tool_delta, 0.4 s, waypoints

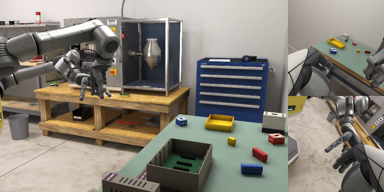R -185 215 1017, 0 100 0, -37 0 93, 71, tips 11 7 134, 26 95 136, 6 94 135, -11 43 71. L -216 252 1130, 30 62 -73, -93 0 -38, 74, tips 9 10 133, 16 -112 134, 6 -47 81, -11 -43 72. Base. Camera 1218, 0 22 98, 100 1 0

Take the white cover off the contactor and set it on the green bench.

R500500500500500500501t500500500i500500500m500500500r500500500 L500500500500500500501t500500500i500500501m500501500r500500501 B579535465
